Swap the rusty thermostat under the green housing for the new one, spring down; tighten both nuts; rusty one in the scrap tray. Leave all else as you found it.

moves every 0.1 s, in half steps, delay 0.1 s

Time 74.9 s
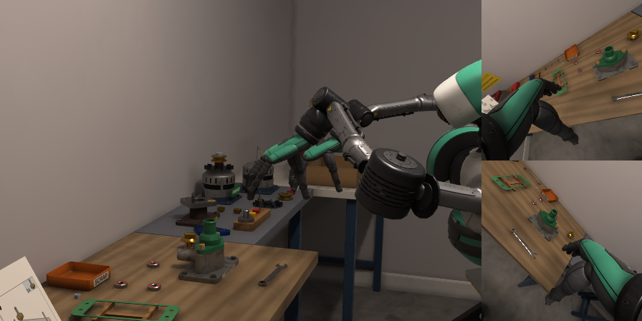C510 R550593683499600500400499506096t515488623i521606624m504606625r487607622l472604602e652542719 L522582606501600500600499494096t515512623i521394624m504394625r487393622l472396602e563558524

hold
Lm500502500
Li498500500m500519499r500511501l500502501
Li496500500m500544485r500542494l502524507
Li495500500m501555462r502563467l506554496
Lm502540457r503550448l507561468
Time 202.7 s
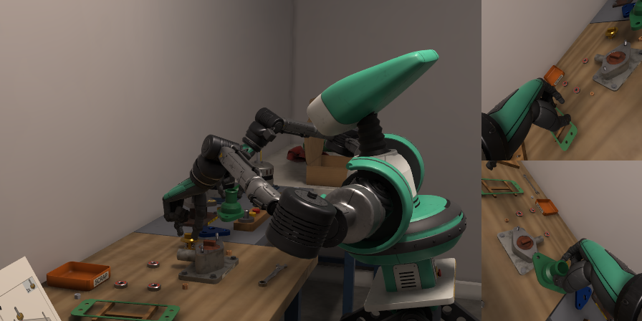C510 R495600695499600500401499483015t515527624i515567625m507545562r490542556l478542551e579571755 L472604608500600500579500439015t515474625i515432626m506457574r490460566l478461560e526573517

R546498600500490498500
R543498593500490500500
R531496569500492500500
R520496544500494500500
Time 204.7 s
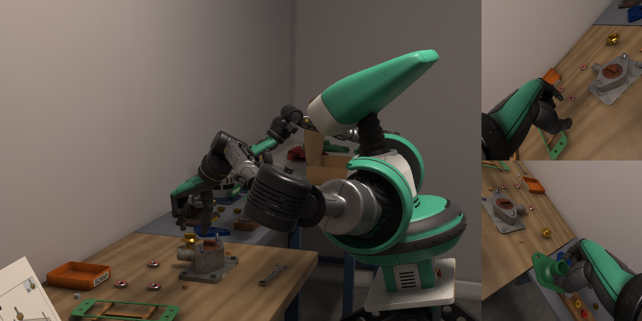C510 R513600734500600500401500489015t515527624i515567625m507545562r490542556l478542551e614579756 L475605624501600500585499447028t515483625i515423626m506456574r490460566l478461560e516565525

R537502567500530500500 L522506604502482500500
R532500561500528500500 L522506604502480500500e449450615
R524498547500520500500 L522508606502480500500e460452622
R517500531500514500500 L521512602502480500500e470464622
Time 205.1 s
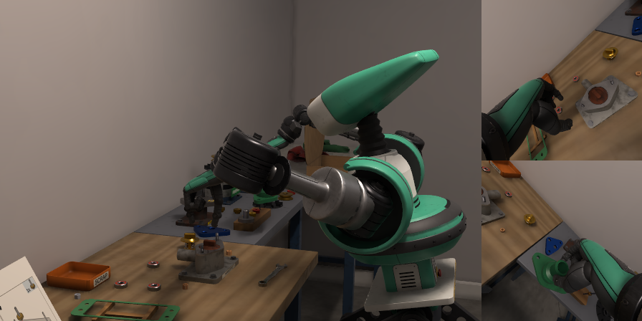C510 R520601748500600500400500510015t515527624i515567625m507545562r490542556l478542551e625579753 L479607646500600500591500460029t515484625i515423626m506456574r490460566l478461560e503553547

R509498514 L519530585502484500500e477484605
L514548563500488500500
R500496498 L506548534
L503540511
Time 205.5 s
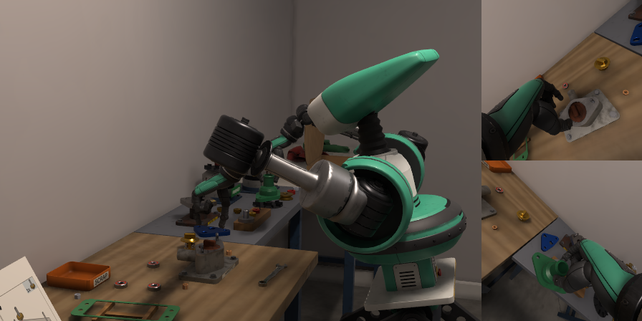C510 R522601751500600500401500514015t515527624i515567625m507545562r490542556l478542551e627578752 L482614663501600499595499470029t515484625i515423626m506456574r490460566l478461560e497549570

L500522500
hold
hold
R500498500
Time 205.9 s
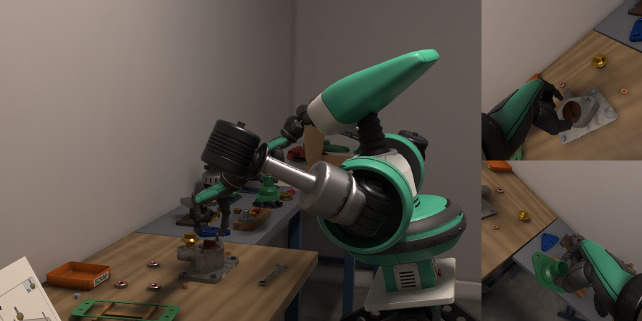C510 R522601751500600500401500514015t515527624i515567625m507545562r490542556l478542551e627579752 L482619664500600500595500470029t515484625i515423626m506456574r490460566l478461560e496551573

hold
hold
L500498498
R498498500
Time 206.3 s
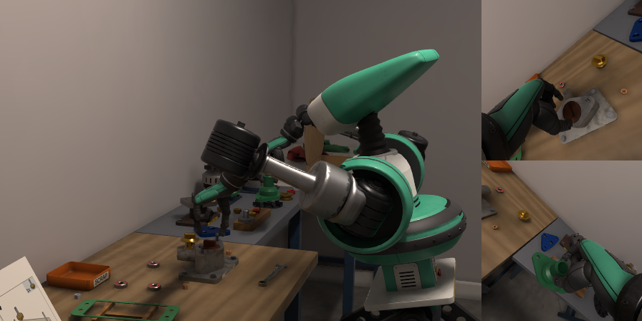C510 R521601751500600500401500514015t515527624i515567625m507545562r490542556l478542551e627579752 L482619664500600500595500470029t515484625i515423626m506456574r490460566l478461560e496551573

hold
hold
hold
L500514498
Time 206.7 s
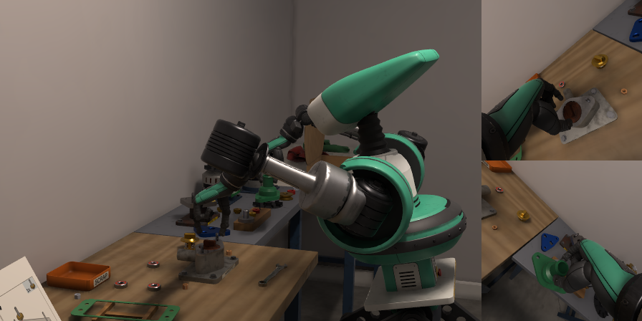C510 R521601751500600500401500514015t515527624i515567625m507545562r490542556l478542551e627578752 L482618663500600500595500470029t515484625i515423626m506456574r490460566l478461560e496551572

L500530498502502500500
L500534498
L499528498e499504506
L500516500e501498506
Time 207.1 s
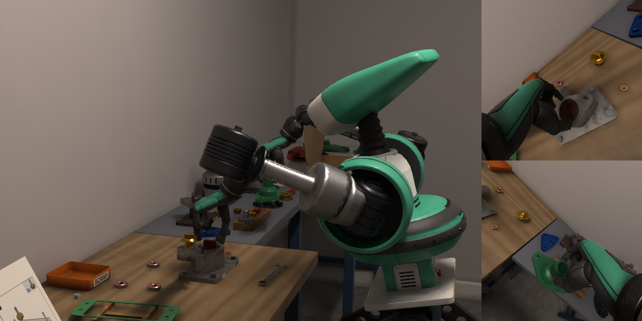C510 R521601751500600500401500514015t515527624i515567625m507545562r490542556l478542551e627579752 L482623663500600500595500469029t515484625i515423626m506456574r490460566l478461560e495554572

Le500502502
hold
Lt501495500i500504500
Lt501493500i500510500
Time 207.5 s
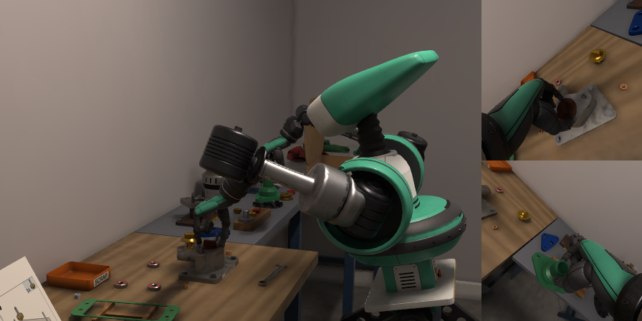C510 R521601751500600500401500514015t515527624i515567625m507545562r490542556l478542551e626579752 L482626663500600501595500469029t515484625i515423626m506456574r490460566l478461560e495554573

Lt500493500i500506500
Lt500495500i500507500
Lt500495500
Lt500498499i500504499
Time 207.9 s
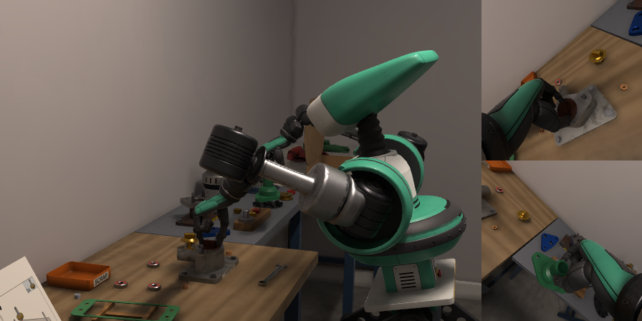C510 R521601751500600500401500514015t515527624i515567625m507545562r490542556l478542551e626579752 L482625663500600501595500469018t515476625i515431626m506456574r490460566l478461560e495554573

Lt500493498i501509497m500500499r500500499l501499499
Rt500519494r500501500 Lt501487497i502515496m500500497r500500497l501500497
L500496498t501485496i502516495l501500497
L502480499t501484496i502516496m500500497r500500497l501500497
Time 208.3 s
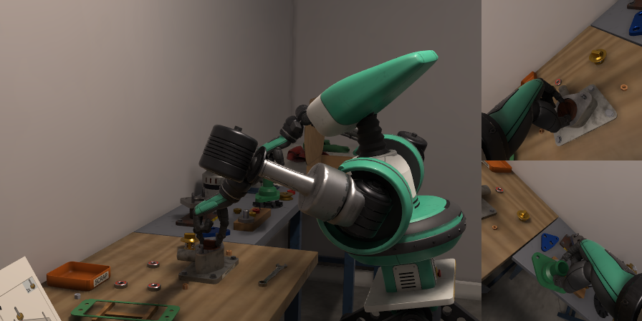C510 R521601751500600500401500514015t514527624i515567625m507545562r490542556l478542551e626579752 L482625663500600501595500469015t515475624i515433625m506456572r490460564l479461558e495554573

L502462499i502516495m500500497r500500497l501499497
L500448498m500500497
L496440499m500500497r500500497l500500498
Rt503519495 L481434493m500500497r500499497l500500498e514476485
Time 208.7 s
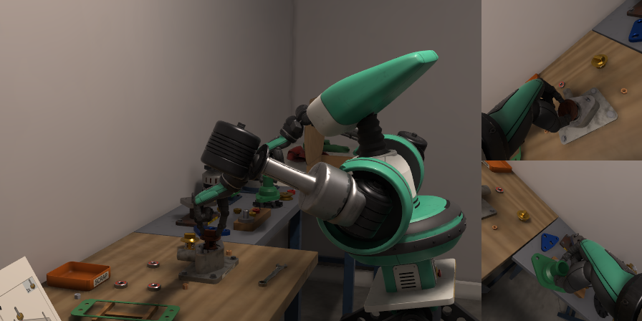C510 R521601751500600500401500514014t513527624i515567625m507545562r490543556l478542551e626579752 L482617663500600501595500469015t515475624i515433625m506456568r490460561l479460554e496552571

L462432487
L431454477500498500500m500500497r500499498l500499498
L409484470
L397502465498498500500e495520476
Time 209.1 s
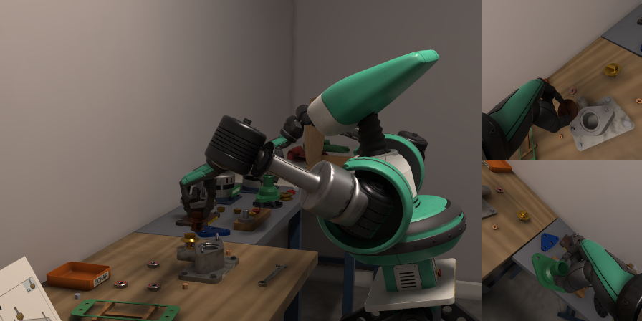C510 R521601751500600500401500514015t514526624i515567625m507545562r490543556l478542551e627579752 L472606660500600501595500470015t515475624i515433625m507456565r490459558l479460552e498549567

L395502464500498502500m500499498r500499499l500499499e497516479
L397500465500496502500e496518485
L397500465e495520488
L397502465r499499499e492520498
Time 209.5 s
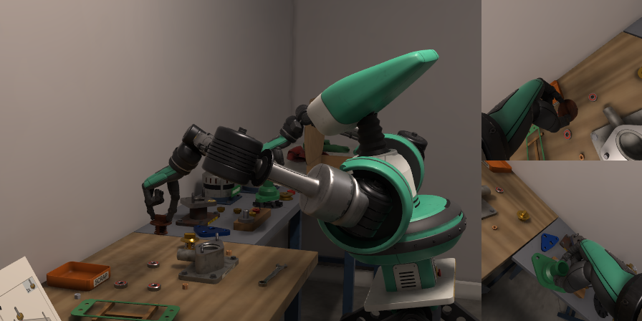C510 R521601751500600500401500514015t514527624i515567625m507545562r490543556l478542551e627579752 L450607652500600500596500471016t515475624i515433625m507455563r490458557l478459551e497553562

L397500465500496500500e490520506
L397498465e491516512
L399502467501498502500
Rt504519494 L403514468501498502500
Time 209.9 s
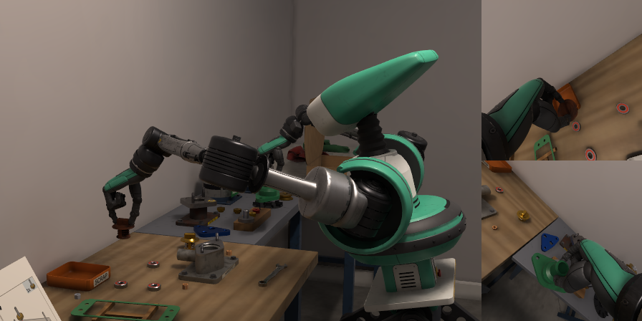C510 R521601751500600500401500514015t514527624i515567625m507545562r490543556l478542551e627579752 L428607644501600500596499473016t515475624i515433625m507455562r490458556l478458551e495557563

L411528470
L435548478500498502500
L462562489
L484558496e494520507
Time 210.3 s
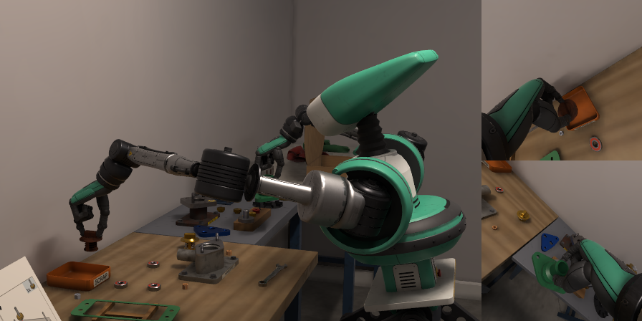C510 R521601751500600500401500514015t516527624i515567625m507545562r490543556l478542551e627579752 L411615639501600500597499474016t515475624i515433625m507455562r490458556l478458551e492564568

L496544499
L502522500
hold
hold
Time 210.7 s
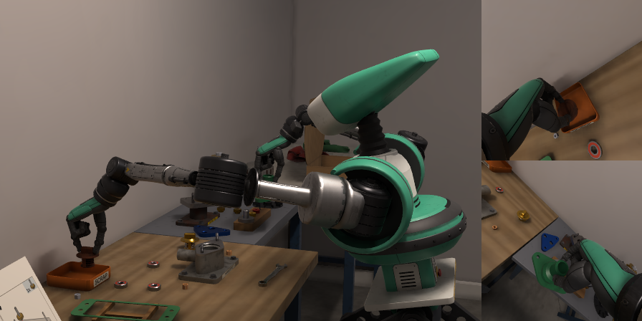C510 R521601751500600500401500514015t516527624i515567625m507545562r490543556l478542551e627579752 L410623639500600500597500474016t515475624i515433625m507455562r490458556l478458551e491567569

hold
L500502500
L498508501
L498510501
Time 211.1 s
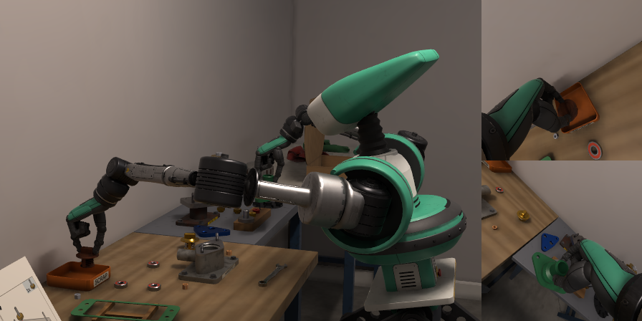C510 R521601751500600500401500514015t516527624i515567625m507545562r490543556l478542551e627579752 L410624639500600500597500474016t515475624i515433625m507455562r490458556l478458551e491567569

L498510500
Rt501519494 L500510500
L502510500
L502510500
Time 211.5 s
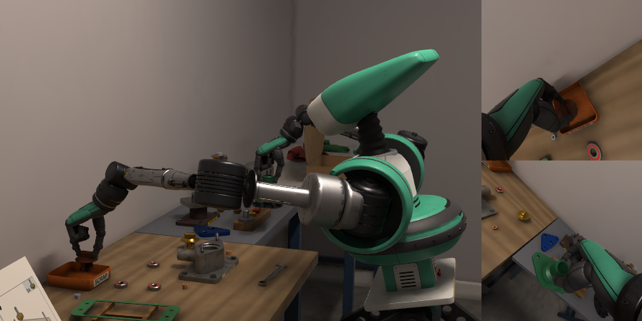C510 R521601751500600500401500514015t515527624i515567625m507545562r490543556l478542551e627579752 L409626639500600500597500474016t515475624i515433625m507455562r490458556l478458551e491569570

L500510500
L500510498
L500510498
L500510498
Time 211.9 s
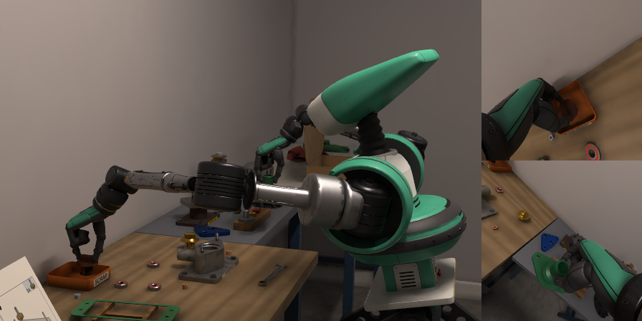C510 R521601751500600500401500514015t515527624i515567625m507545562r490543556l478542551e627579752 L409629639500600500597500474016t515475624i515433625m507455562r490458556l478458551e491570570

L500510500
L502510500
L502510500
L500510500
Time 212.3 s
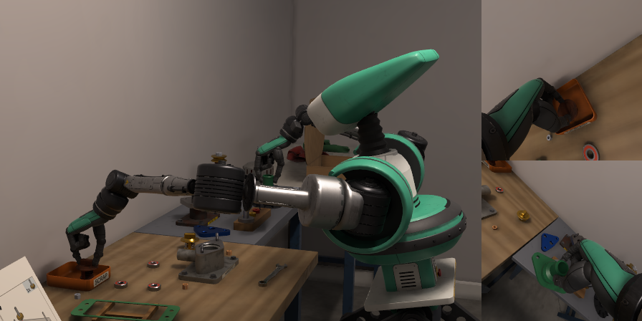C510 R521601751500600500401500514015t515527624i515567625m507545562r490543556l478542551e627579752 L409631639500600500597500474016t515475624i515433625m507455562r490458556l478458551e490571570

L500510500
L500510500
L502510499
L500498500
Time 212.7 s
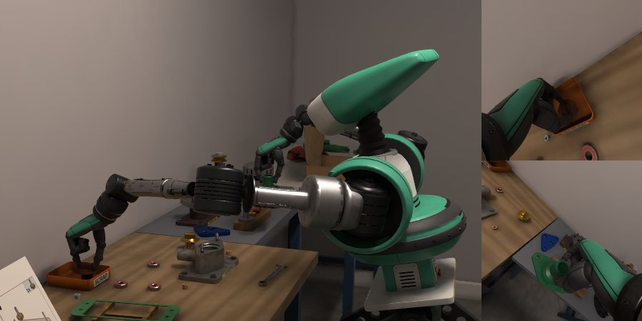C510 R521601751500600500401500514015t515527624i515567625m507545562r490543556l478542551e627579752 L409633639500600500597500474016t515475624i515433625m507455562r490458556l478458551e490572570

L500498498
hold
hold
hold
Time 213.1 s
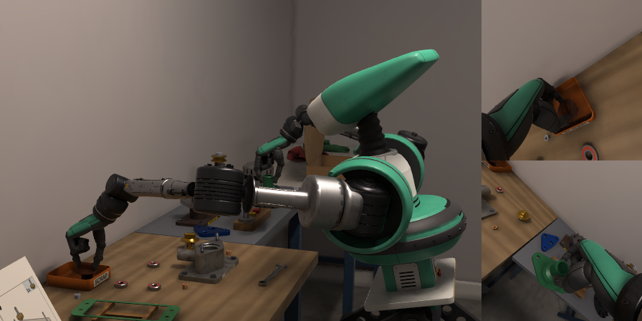C510 R521601751500600500401500514015t515527624i515567625m507545562r490543556l478542551e627579752 L409633639500600500597500474016t515475624i515433625m507455562r490458556l478458551e490572570

hold
Li502514497r500499500
Lt501493499i501506499
Lt500501500i500500499r500501500
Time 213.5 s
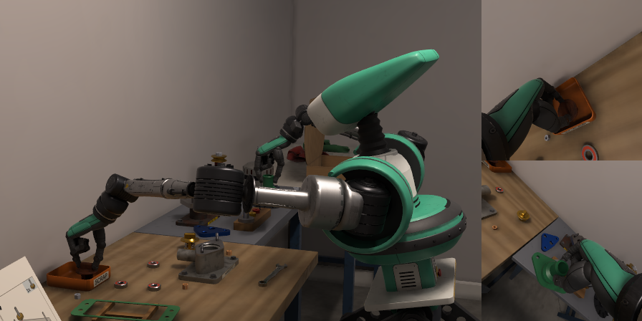C510 R521601751500600500401500514015t515527624i515567625m507545562r490543556l478542551e627579752 L409633639500600500597500474016t515474624i515433625m507455562r490457556l478458551e490572570

Li500499500r500501500
Lt500502500i500499500
Lt500502500i500498500
Lt500504500i500497500
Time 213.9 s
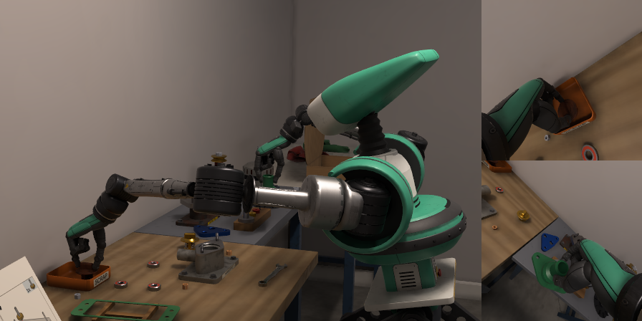C510 R521601751500600500401500514015t515527624i515567625m507545562r490543556l478542551e627579752 L409633639500600500597500474019t515477624i515430625m507455562r490458556l478458551e490572570

Lt500505500i500495500m500501505r500500503l500501504
Lm500501506r500501504l500501503
Li500497500m500499507r500501507l501502506
Lm500500506l500500503
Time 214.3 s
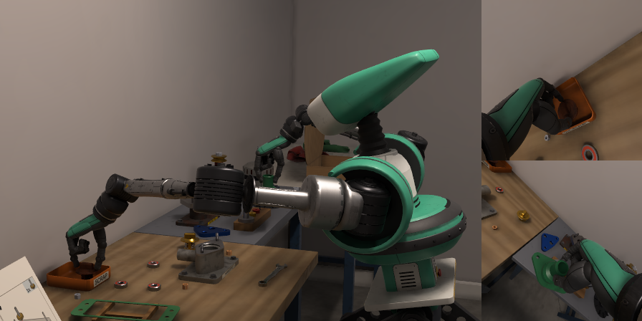C510 R521601751500600500401500514015t515527624i515567625m507545562r490543556l478542551e627579752 L409633639500600500597500474026t515481624i515426625m507456568r490459560l478460554e490572570

L502484500m500500505r500501504l500500503
L502464500r500500502l500500502
L500442500m500500502r500500502
L502428500t500499500i500501500l501501502
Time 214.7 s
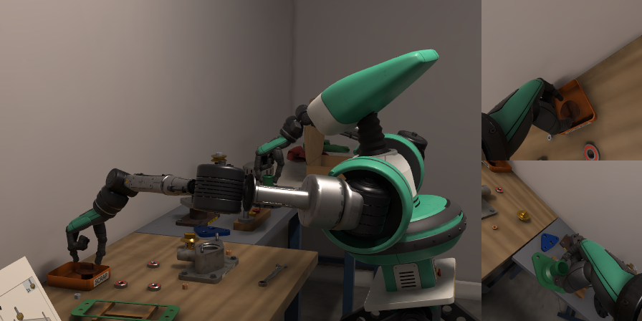C510 R521601751500600500401500514015t515527624i515567625m507545562r490543556l478542551e627579752 L409629639500600500597500474027t515482624i515425625m507456573r490460565l478460558e490571570

L517430516500508500500t500495500i500505500r500500501
L535442541500520500500e505472505
L551466562500532500500t500495500i500505500
L561486572500538500500t500496500i500504500
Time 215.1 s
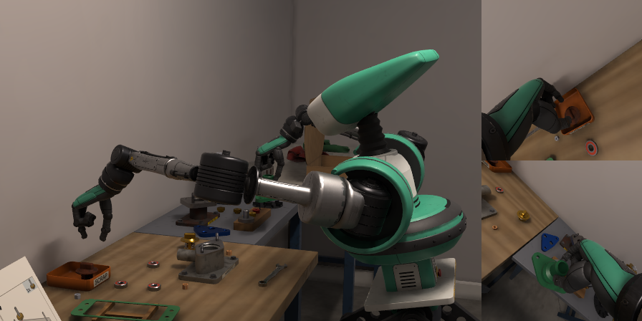C510 R521601751500600500401500514015t515527624i515567625m507545562r490543556l478542551e627579752 L414615645500600500594500465020t515478624i515429625m507456574r490460566l479461559e491566570

L564500577500538500500i500504499
L564502577500538500500t500501500i500501500
L564502577500540498500t500498500i500502500e498502526
L564500577500540498500t501492498i501508498m500500498r500500498l500500498e499500531
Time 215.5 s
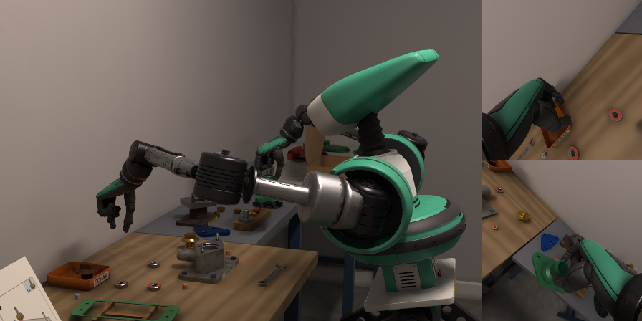C510 R521601751500600500401500514015t515527624i515567625m507545562r490543556l478542551e627579752 L427615661500600500580500440017t515475624i515432625m507456574r490460566l479461559e491566573

L564500577500538500500t500499500i500501500m499500500r500500501l501500500e498504534
L566502578500538500500m500500501r500500501l500500501e497512538
L564502577500540500500r500500501l500500501e498514543
L564500577500540500500e501512546
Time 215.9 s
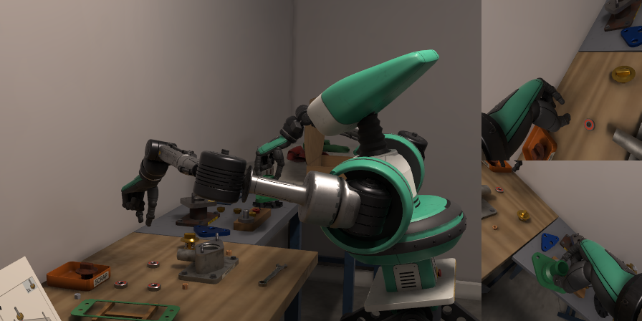C510 R521601751500600500401500514015t515527624i515567625m507545562r490543556l478542551e627579752 L441616678500600500560500420014t515473624i515434625m506456574r490460566l479461560e490567580

L564500575500538500500e504508550
L564502575500538500500
L564500577502538500500
L564506577500538498500
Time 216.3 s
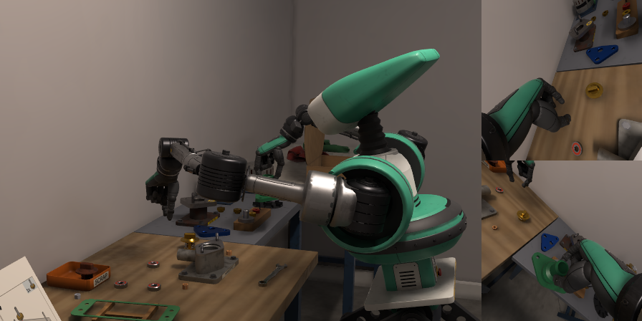C510 R521601751500600500401500514015t515527624i515567625m507545562r490543556l478542551e627578752 L454616694500600499534500406015t515474624i515433625m507456574r490460566l479461560e491569591

L556518567500534498500
L546540554500528500500
L529550534502518500500
L511546515502508500500e503520513
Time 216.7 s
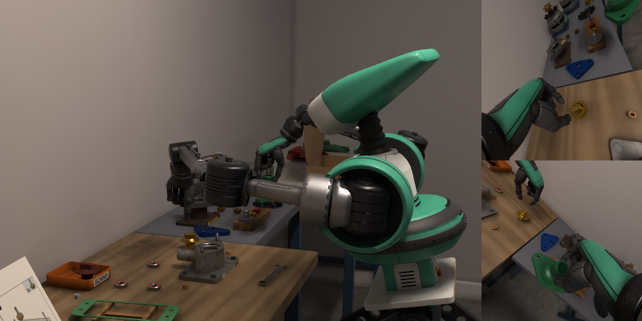C510 R521601751500600500401500514015t515527624i515567625m507545562r490543556l478542551e627578752 L465621708500600499512499401015t515474624i515433625m507456574r490460566l479461560e493575604

L501528502
L500510498
hold
hold
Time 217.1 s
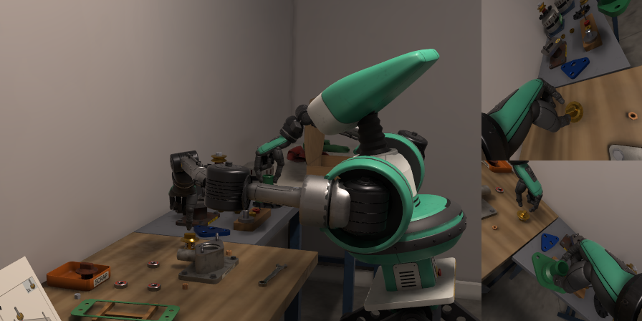C510 R521601751500600500401500514015t515527624i515567625m507545562r490543556l478542551e627578752 L465627709500600500510500400015t515474624i515433625m507456574r490460566l479461560e494578606

L502508500500506500500
L502518500500514500500
L502526500500518500500
L502528500500516500500
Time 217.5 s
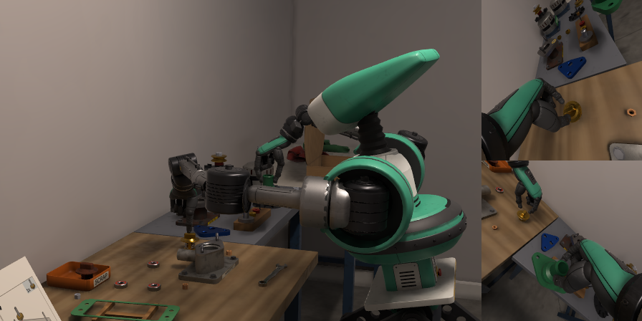C510 R521601751500600500401500514015t515527624i515567625m507545562r490543556l478542551e627578752 L466629709500600500503500400015t515474624i515433625m507456574r490460566l479461560e494579606

L502524500500510500500
L502520500500506500500
L500510500
L500504498
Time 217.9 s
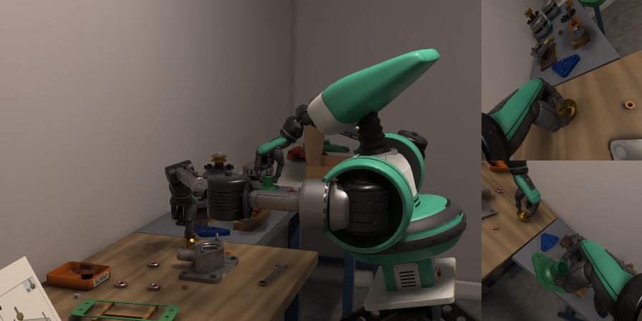C510 R521601751500600500401500514015t515527624i515567625m507545562r490543556l478542551e627578752 L466634709500600500496500400015t515474624i515433625m507456574r490460566l479461560e495583608

hold
Lt500494500i500504500
hold
Li500505500
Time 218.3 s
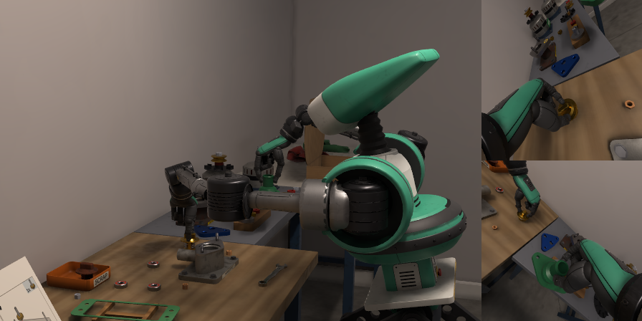C510 R521601751500600500401500514015t515527624i515567625m507545562r490543556l478542551e627578752 L466635709500600500496500400012t515472625i515434625m507456574r490460566l479461560e495584608

Lt501495499i501505499m500500499r500500499
Lt501491498i501509498m500500497r500500497l500499498
Lt501490497i501509497l501500497
L500492500t500494498i500506498m500500497r500500497l501500497
